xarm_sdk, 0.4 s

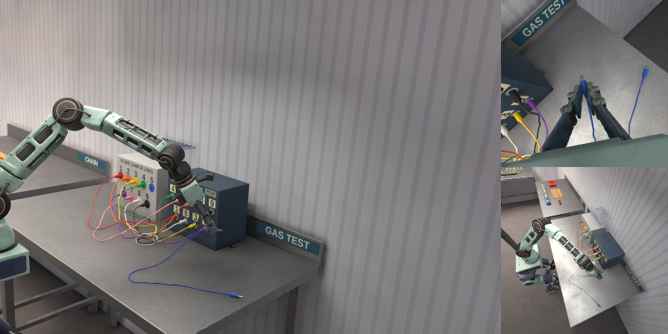R 564 -432 156, 44 -26 -86, -51 -86 1, 12. Base. Camera -485 -1447 741, 75 62 -24, 65 -76 8
arm.set_servo_cartesian([564.1, -432.1, 156.3, 179.6, -30.8, -30.3])
arm.set_gripper_position(74)
base.move(0.0, 0.0, 0.0)

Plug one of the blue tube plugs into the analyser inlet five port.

arm.set_servo_cartesian([585.5, -332.1, 201.0, 180.0, -29.8, -6.8])
arm.set_gripper_position(2)
base.move(0.2, 0.0, 0.0)
